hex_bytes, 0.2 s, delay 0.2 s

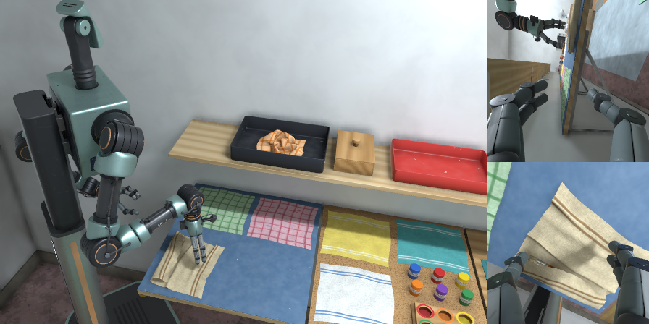R -148 1133 1119, 2 100 6, 34 5 -94, 122, tips 0 -70 145, 12 69 147, -12 69 147. L -421 1163 1375, 91 8 -40, -12 99 -7, 61, tips 0 40 146, 12 -39 147, -12 -39 147. Base. Camera 1975, 1 56 83, 100 -2 0

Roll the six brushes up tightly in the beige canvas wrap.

7E187381A7AB7CA99E08D80080080080080080080080080080080080080080080082B800800800800800800800800800800800800
